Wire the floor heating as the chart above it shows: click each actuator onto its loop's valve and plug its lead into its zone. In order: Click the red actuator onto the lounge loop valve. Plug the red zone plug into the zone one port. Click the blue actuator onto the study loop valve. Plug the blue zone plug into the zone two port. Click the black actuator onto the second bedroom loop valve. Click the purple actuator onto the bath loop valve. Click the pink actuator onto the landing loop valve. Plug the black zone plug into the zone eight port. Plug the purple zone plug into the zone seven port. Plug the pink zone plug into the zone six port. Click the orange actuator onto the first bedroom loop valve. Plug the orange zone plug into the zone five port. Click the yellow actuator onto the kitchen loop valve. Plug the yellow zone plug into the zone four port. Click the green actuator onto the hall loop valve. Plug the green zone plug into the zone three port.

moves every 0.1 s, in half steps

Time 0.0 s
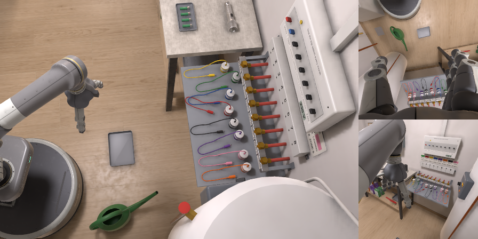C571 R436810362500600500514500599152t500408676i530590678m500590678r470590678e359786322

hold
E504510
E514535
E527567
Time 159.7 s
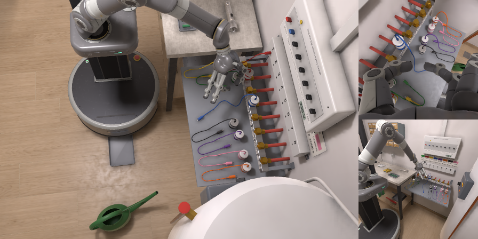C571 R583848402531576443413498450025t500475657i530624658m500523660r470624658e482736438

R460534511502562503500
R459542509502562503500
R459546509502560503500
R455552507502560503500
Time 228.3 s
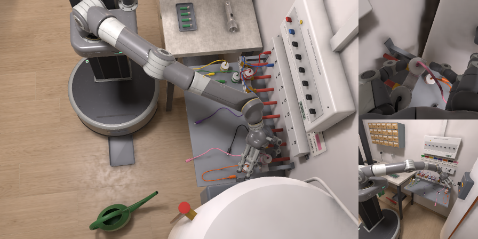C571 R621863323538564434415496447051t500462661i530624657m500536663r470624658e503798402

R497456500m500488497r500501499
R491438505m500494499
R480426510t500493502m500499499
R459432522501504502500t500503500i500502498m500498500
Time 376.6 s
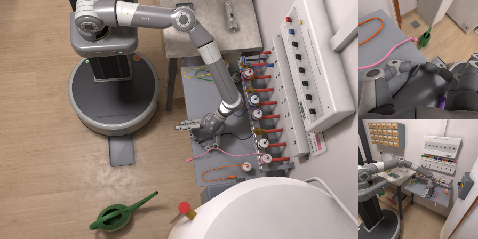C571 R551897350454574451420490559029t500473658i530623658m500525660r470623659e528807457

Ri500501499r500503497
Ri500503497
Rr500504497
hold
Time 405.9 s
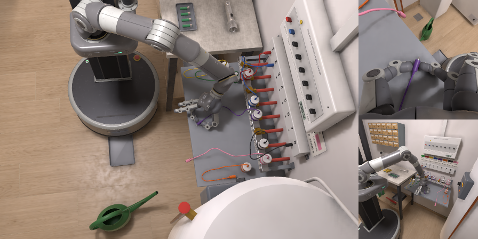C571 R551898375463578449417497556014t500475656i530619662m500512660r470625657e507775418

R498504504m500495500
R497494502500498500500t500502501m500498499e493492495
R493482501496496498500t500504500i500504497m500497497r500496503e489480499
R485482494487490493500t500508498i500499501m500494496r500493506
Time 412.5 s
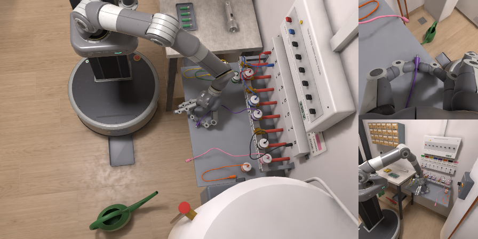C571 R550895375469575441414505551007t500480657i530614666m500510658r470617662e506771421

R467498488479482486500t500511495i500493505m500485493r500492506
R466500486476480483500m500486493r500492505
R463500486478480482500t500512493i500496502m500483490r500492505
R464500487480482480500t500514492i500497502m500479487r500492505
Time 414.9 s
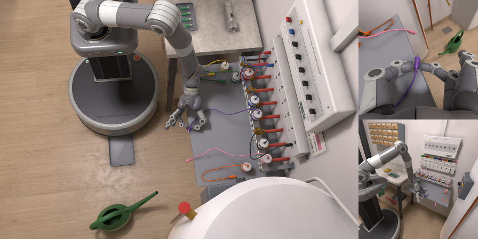C571 R540899369499560420410535527011t500478657i530612667m500512660r470609669e507765429

Rt500501501m500499500
Rt500504500i500505495m500498498r500507494
Rt500506498i500496503m500494496r500495504
Rt500508497i500492506m500491494r500492506
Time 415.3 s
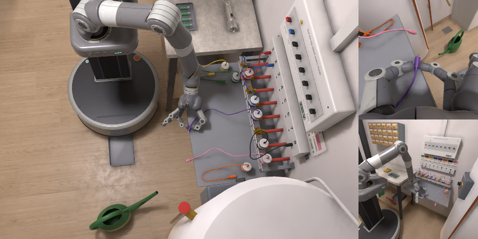C571 R541899369499560420410535527010t500478657i530621660m500511660r470620660e507765429

Rt500507497i500492506m500492495r500492506
Rt500507498i500492506m500492496r500492506
R494496502t500507498i500492505r500492505e492494493
R490478503501498502500i500492505r500492505
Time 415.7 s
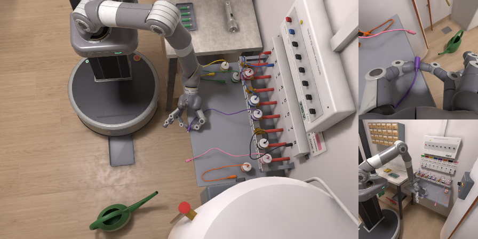C571 R540898369499560420410534527009t500480657i530611667m500512660r470610668e506764429

R501450502502490509500i500492505m500492496r500492505
R522426503503476520500t500503499i500492505m500495497r500492505
R541414503505464529500r500493504
R551410500503458533500i500493504m500494497r500493504
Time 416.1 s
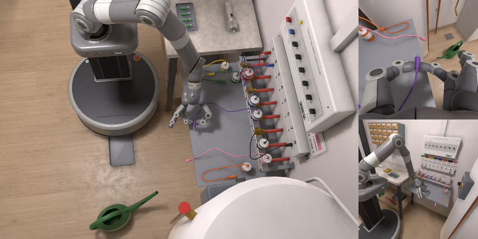C571 R546881369506563422402518507009t500480657i530602672m500512660r470601673e497753430

R553410496500454533500t500504499i500493504m500492496r500494503
R552414492497450535500t500505498i500494503m500491495r500495503
R551420488493446533500
R552426485492444532500t500506497i500498501m500490494r500498501
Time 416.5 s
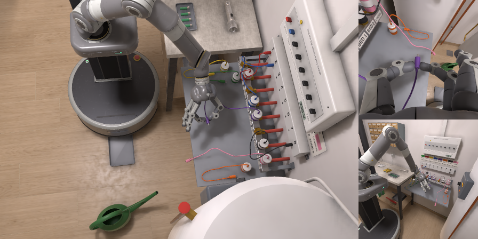C571 R558863367519564425405491469009t500480657i530596676m500512660r470596676e487742431

R549430482488444530500
R547434478485444527500r500499500
R548438477481444525500i500499500
R550442476479444522500
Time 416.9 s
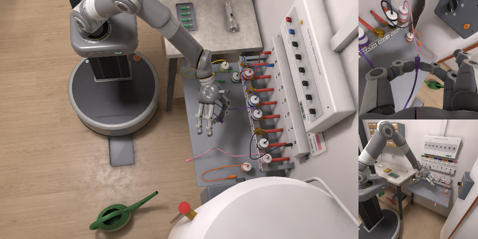C571 R570848363537561429431467436009t500480657i530594676m500512660r470595676e478736431

R551446475476444521500
R555450472474444518500
R559456471470444516500
R566464471467446513500e491512459
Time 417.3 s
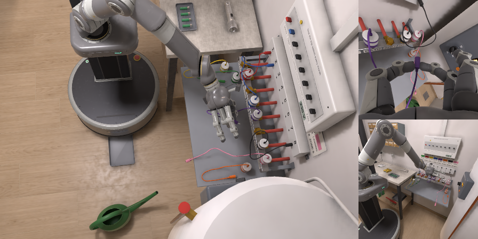C571 R583838357557553437469443424009t500480657i530594676m500512660r470595676e474735428

R575470469465448510500e497526444
R581478467465452507500e502538435
R582488471467458503500e510548431
R581496477472464499500
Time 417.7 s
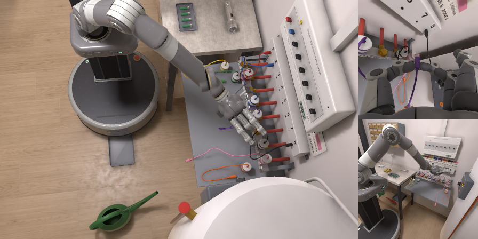C571 R601833350574542447498424435009t500480657i530594676m500512660r470595676e476743416

R578500482478472497500
R573504486482480496500
R569508491485486497500
R563512493490490497500
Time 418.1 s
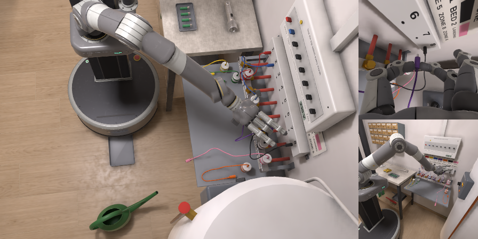C571 R617834348581535453506416447009t500480657i530594676m500512660r470595676e482754408

R556512497493492498500
R547512498493496498500
R533510500495498497500
R517504502
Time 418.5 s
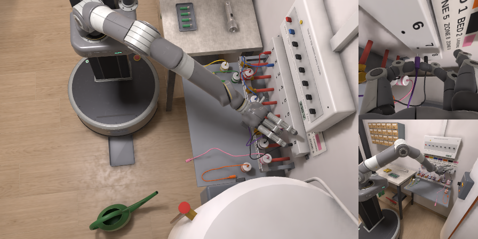C571 R626836347583532454506413451009t500480657i530594676m500512660r470595676e489762406

Rt500504498m500491495
Rt500502500m500494497
Ri500503499m500495497r500503499
Ri500505498r500505498
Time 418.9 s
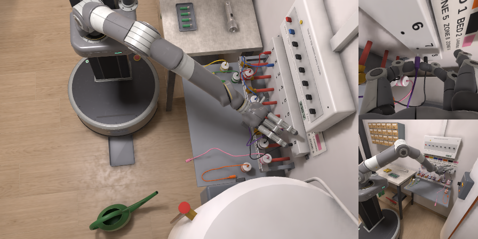C571 R626835347583532454506413450009t500480658i530596676m500512660r470596676e489762406

Ri500506497r500505497
Rr500504498
hold
hold
Ri500502499r500501499
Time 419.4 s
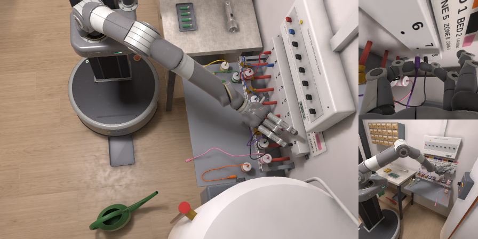C571 R626835347583532454506413450010t500480658i530601673m500512660r470601673e489762406

hold
Rr500502499
R503500500500500503500t500506497i500502499m500490494
R508500501t500509495i500500501m500486491r500500501
R514500502501502504500t500509495i500497502m500485491r500496502
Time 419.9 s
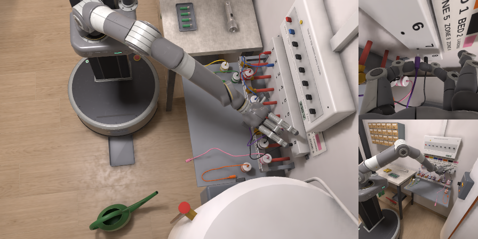C571 R627835347583533454507413451008t500480657i530603672m500512660r470603672e490763407

R514500502499502506500t500509496i500494503m500484491r500494503
R510498503t500510496i500496502m500482490r500496502
Rt500509496i500495502m500485491r500495502
hold
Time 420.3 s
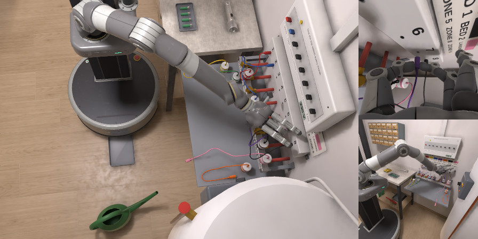C571 R629836347582535454509413451008t500481657i530598675m500512660r470598675e493763410

R500500503
hold
R500500500
hold
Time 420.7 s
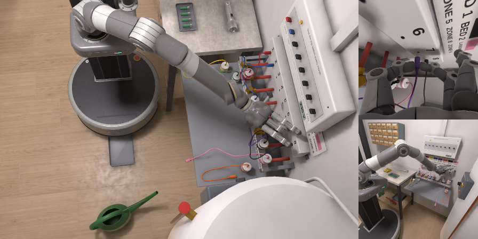C571 R629836347582535454509413451008t500481657i530595676m500512660r470595676e493763410

R501500502500502500500
R505498503500504497500
R511498504
R511500501
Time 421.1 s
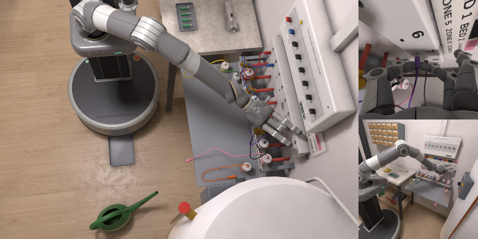C571 R631836348581534452507413450008t500481657i530595676m500512660r470595676e494763411

R508500501
Rm500484490
Rt500511495m500481488
Rt500513494m500478486
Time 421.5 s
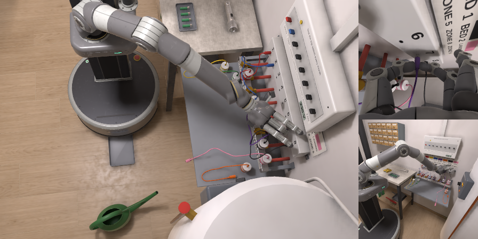C571 R631836347581534452507413450007t500481657i530595676m500512660r470595676e495764412

Rt500515492m500475483
Rt500516491m500472480
Rt500518490m500469477
R507500505
R513500507
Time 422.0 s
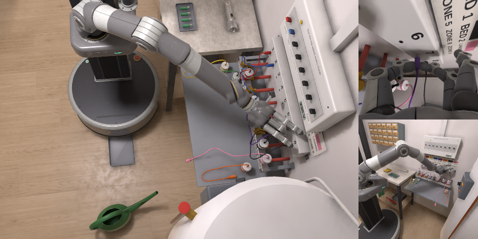C571 R632835348581534452507413450007t500482657i530595676m500512660r470595676e495764412

R517500509
R521500511
R523500510
hold
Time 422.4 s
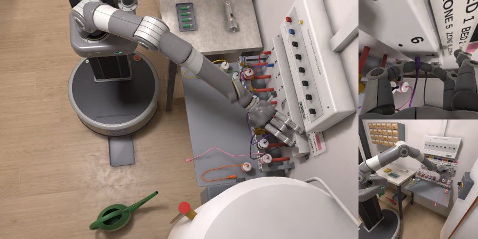C571 R634836348581534452507413450007t500482657i530595676m500512660r470595676e497765413

R513500510
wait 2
R516500510
hold
R511500507
R502500503
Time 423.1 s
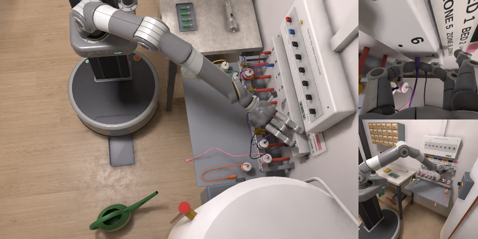C571 R634836348581533452506413450007t500482657i530595676m500512660r470595676e497765413

R497500500
R494500499
R494500499
R496500498
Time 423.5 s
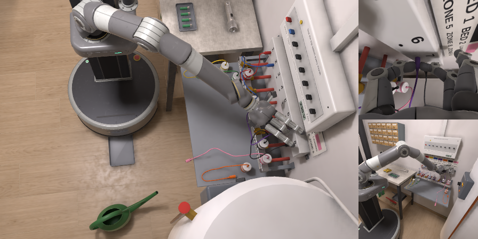C571 R633836348581533452507413451007t500482657i530595676m500512660r470595676e496765412

R495500497
hold
hold
R499500498t500509495m500483490
R500500500t500500499m500499500
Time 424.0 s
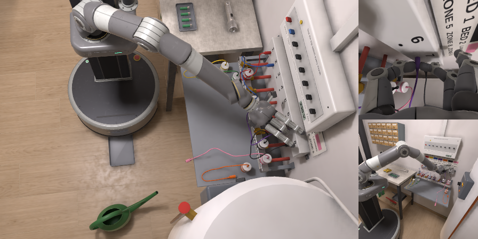C571 R633836348581534452507413450007t500482657i530595676m500512660r470595676e496765412

R500500500t500498500m500501500
R501500502t500497500m500502500
Rt500497500m500503500
R500498503t500493500i500508496m500509499r500509496
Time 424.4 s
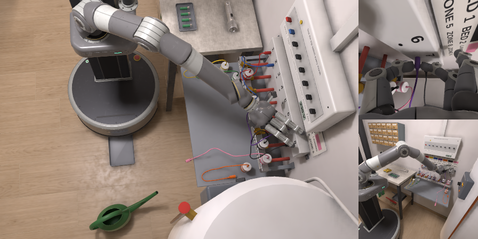C571 R633836347581534452507413450013t500479657i530595676m500515661r470595676e497765412

R489494509t500492500i500516491m500511499r500519490
R476488514t500496500i500517490m500507499r500520488
R462484520t500499501i500516489r500516489
R452482523500502500500t500501501i500512491r500512490
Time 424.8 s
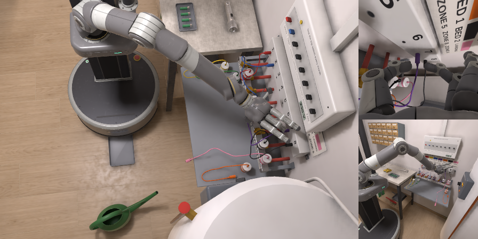C571 R627833351581533452506413451028t500473657i530615664m500524660r470617663e493760413

R445480528500504503500i500509493r500509493
R441478529i500506496
R438478528500504503500i500504497
R440480524500504503500i500503498r500500499
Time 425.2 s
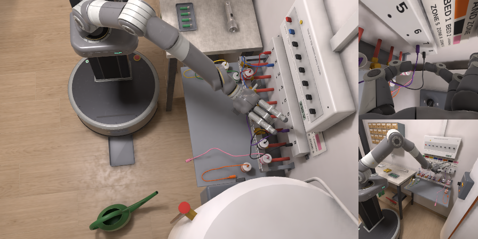C571 R615829357579534450506413451027t500474658i530623658m500524660r470624657e484748418

R455484523500504503500
R467488516r500501499
R483494508501502502500r500503497
R494498502r500503497
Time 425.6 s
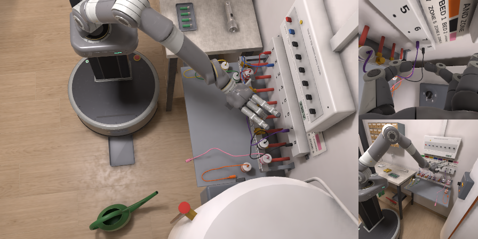C571 R608826360578535448506413451027t500474658i530625657m500524660r470621660e480742422

Rr500505496
hold
Rr500505496
hold
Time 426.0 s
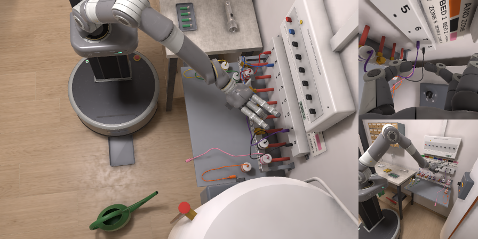C571 R608826360578535448507413450027t500474658i530625657m500524660r470624658e480742422

R499500498500502500500
R490506497504512502500
R481512495508522504500
R473516495511530504500
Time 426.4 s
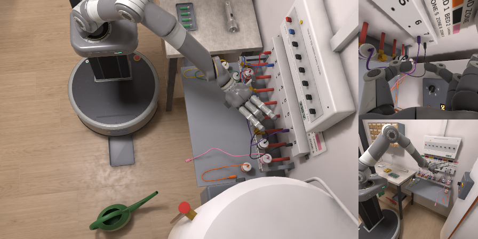C571 R605828359571539441502416446027t500474658i530625657m500524660r470625657e482741426

R469520494512534506500
R468522492512536506500
R470520491514538504500
R470520491514538504500
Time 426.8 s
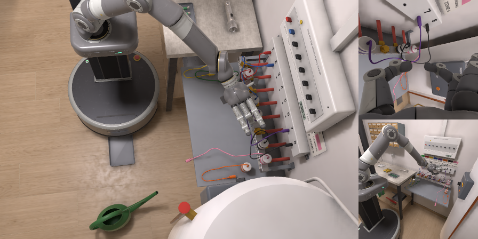C571 R598833357552547429488422439027t500474658i530625657m500524660r470625657e488741436

R467522490515538506500e517514505
R462528487518546504500e511520476
R456532483522554503500e518528468
R452538482525558503500e526534475
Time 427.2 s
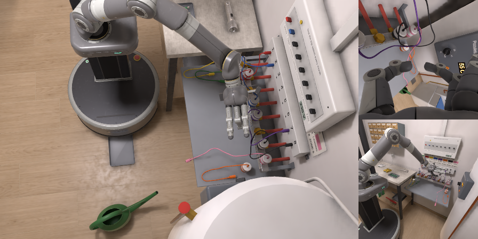C571 R588839354525559423467431436027t500474658i530625657m500524660r470625657e491745433

R452538484526560500500e529540472
R452538484526560497500e527544466
R451538480528560496500
R453538479526558495500
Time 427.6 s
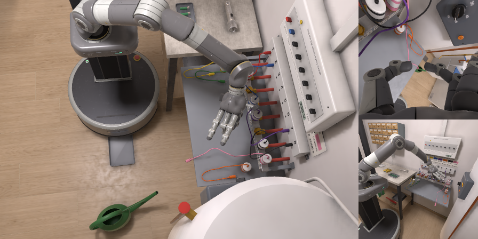C571 R578847351497572431441443443027t500474658i530625657m500524660r470625657e496753427

R455538479525558493500
R457540478524558489500e510550451
R457542478524558486500e495552432
R455542475523558484500e482552422
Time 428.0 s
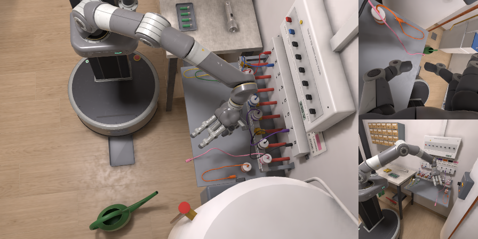C571 R567858347477586455413461470027t500474658i530625657m500524660r470625657e498764416

R457542475522558483500e473550424
R459542477520556480500e462544423
R457542478518556478500e449536426
R456542476516556475500e440530427
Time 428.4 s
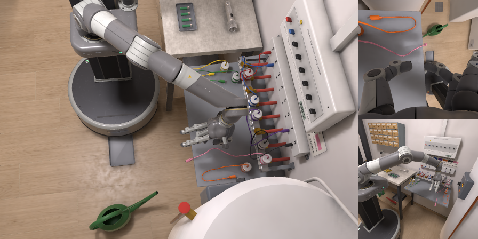C571 R559866343476594476403476502027t500474658i530625657m500524660r470625657e490773399

R459544477515556473500e430526430
R458548479512554473500e418524432
R458548479508554471500e408520435
R460546481505554468500e406506449
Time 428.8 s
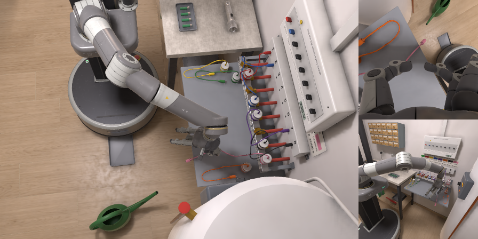C571 R549878338493599492412497547027t500474658i530625657m500524660r470625657e472778384

R460548481502554468500e416492467
R461548483498554468500e424480481
R461550483495554468500
R461550483491552469500
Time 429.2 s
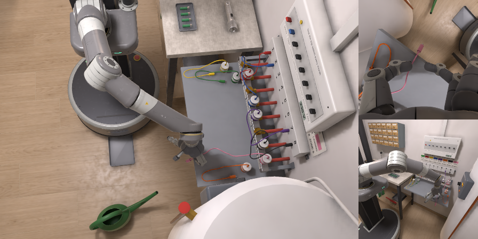C571 R541889334513598488441518578027t500474658i530625657m500524660r470625657e455775379

R461552483488550471500
R470544488487540477500
R478532492490530485500
R486516496494516492500
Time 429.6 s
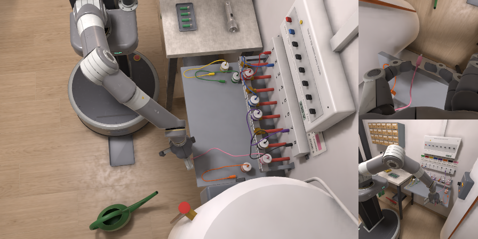C571 R536898331523594475469531590027t500474658i530625657m500524660r470625657e453768382

R493506498498506497500
hold
hold
R506506501501500502500
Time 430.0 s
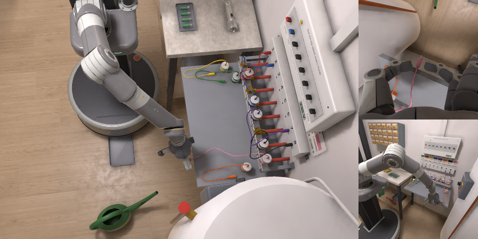C571 R535898331523594474470532590027t500474658i530625657m500524660r470625657e454767383

R510514500505500503500
R513520500508502504500
R512520499510502503500
R513520500510502503500
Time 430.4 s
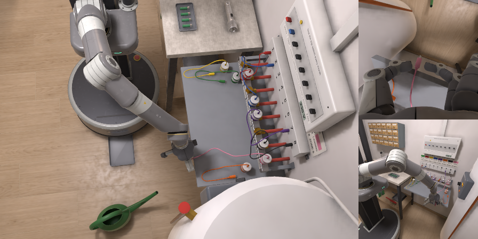C571 R538903331521596480470525592027t500474658i530625657m500524660r470625657e455773380

R510520500508502504500
R511520501507502502500
R511518501507502502500
hold
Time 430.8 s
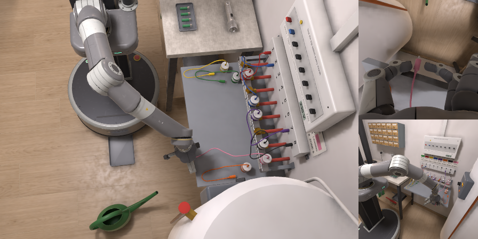C571 R540907331518597485471519594027t500474658i530625657m500524660r470625657e457780378

hold
hold
hold
hold
R500500500t500504500m500496500
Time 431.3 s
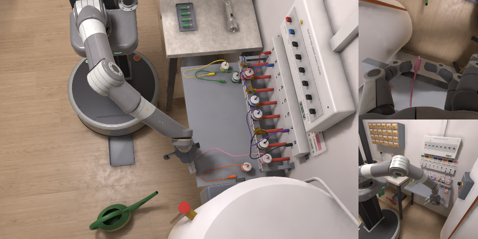C571 R540907331518597485471520594027t500474658i530625657m500524660r470625657e457780377

R500498500t500505500m500495500
hold
Rt500504500m500495500
Rt500503500m500495500
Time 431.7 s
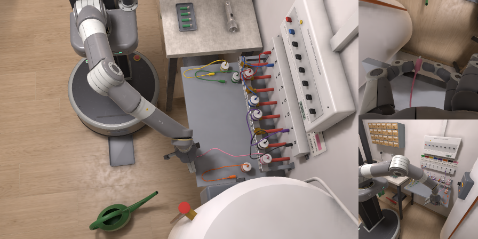C571 R540907331518597485471520594016t500479658i530625657m500518660r470625657e457780377

Rt500503500m500495500
Rt500504499m500495500
Rt500500499m500498499r500499501
Rt500502498i500497502m500495497r500496503
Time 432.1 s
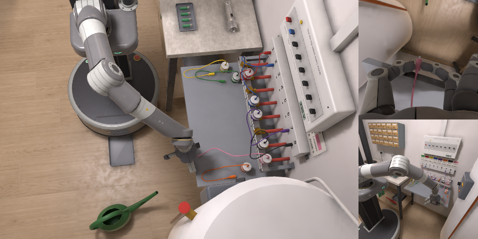C571 R540907331518597485471520594012t500481658i530624657m500515660r470625657e457780377

R498498501t500504497i500493506m500491494r500493506
R489488499t500506497i500493506m500490494r500493506
R480474498t500507497i500492506m500489494r500492506
R484452500t500506498i500492506m500490495r500492506
